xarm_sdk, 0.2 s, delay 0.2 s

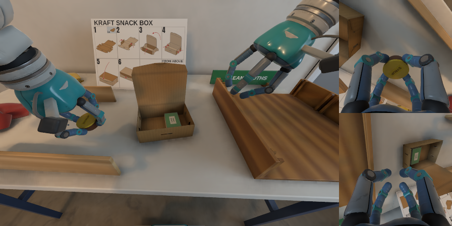R 404 -162 941, 8 44 -90, 64 67 38, 26, tips 0 -20 124, 20 0 123, 0 20 123, -20 0 123. L 356 193 880, 27 -3 -96, -95 14 -27, 36, tips 0 26 123, 25 0 123, 0 -24 122, -25 0 122. Base. Head 0 40. Camera 161 0 1068, 76 0 -64, 0 -100 0
right.set_servo_cartesian([404.4, -162.0, 940.9, 156.8, -12.9, 141.8])
right.set_gripper_position(178)
right.move_thumb(0.0, -19.9, 123.6)
right.move_index(19.5, 0.0, 123.4)
right.move_middle(0.0, 20.0, 123.3)
right.move_ring(-19.6, 0.0, 123.0)
left.set_servo_cartesian([356.2, 193.2, 880.1, -164.3, 0.5, -98.5])
left.set_gripper_position(244)
left.move_thumb(0.0, 25.7, 122.6)
left.move_index(24.9, 0.0, 122.6)
left.move_middle(0.0, -24.0, 122.4)
left.move_ring(-24.7, 0.0, 122.3)
base.move(0.0, 0.0, 0.0)
head.move(0.0, 40.1)

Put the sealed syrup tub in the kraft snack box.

right.set_servo_cartesian([404.4, -161.8, 941.0, 156.8, -12.8, 141.8])
right.set_gripper_position(179)
right.move_thumb(0.0, -20.1, 123.7)
right.move_index(19.4, 0.0, 123.5)
right.move_middle(0.0, 19.1, 122.5)
right.move_ring(-19.5, 0.0, 123.0)
left.set_servo_cartesian([373.5, 98.6, 892.9, -159.0, -0.4, -115.7])
left.set_gripper_position(146)
left.move_thumb(0.0, 15.0, 118.2)
left.move_index(9.6, 0.0, 116.4)
left.move_middle(0.0, -9.9, 116.4)
left.move_ring(-9.8, 0.0, 116.4)
base.move(-0.2, 0.0, 0.0)
